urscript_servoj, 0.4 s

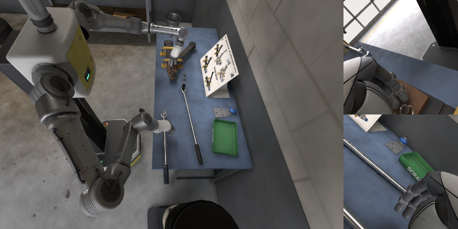R joints 43 70 -87 134 8 -63 90, 487 -228 145, 0 0 -100, 99 17 0, 43, tips 14 21 134, 25 81 135, 7 80 136, -11 81 131. L joints 38 45 -29 69 92 -100 -102, 597 381 96, 1 0 -100, 49 87 0, 24, tips 15 -30 134, 25 -71 136, 7 -71 136, -10 -43 70. Torso joints 872. Base. Camera 442 -614 1025, 10 49 -87, 99 -8 7
servoj([0.7500, 1.2144, -1.5110, 2.3456, 0.1325, -1.0957, 1.5650]) # right
rq_move(149) # right
set_thumb([0.014, 0.021, 0.134]) # right
set_index([0.025, 0.081, 0.135]) # right
set_middle([0.007, 0.080, 0.136]) # right
set_ring([-0.011, 0.081, 0.131]) # right
servoj([0.6643, 0.7927, -0.4980, 1.2057, 1.5971, -1.7403, -1.7814]) # left
rq_move(195) # left
set_thumb([0.015, -0.030, 0.134]) # left
set_index([0.025, -0.071, 0.136]) # left
set_middle([0.007, -0.071, 0.136]) # left
set_ring([-0.010, -0.043, 0.070]) # left
set_torso([0.872])
set_base([0.000, 0.000, 0.0000])

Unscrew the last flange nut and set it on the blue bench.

servoj([0.7510, 1.2136, -1.5108, 2.3439, 0.1348, -1.0943, 1.5643]) # right
set_thumb([0.014, 0.020, 0.135]) # right
servoj([0.6665, 0.7897, -0.4984, 1.1954, 1.5952, -1.7405, -1.7813]) # left
rq_move(215) # left
set_thumb([0.016, -0.035, 0.134]) # left
set_index([0.025, -0.065, 0.135]) # left
set_middle([0.007, -0.065, 0.135]) # left
set_ring([-0.010, -0.043, 0.072]) # left
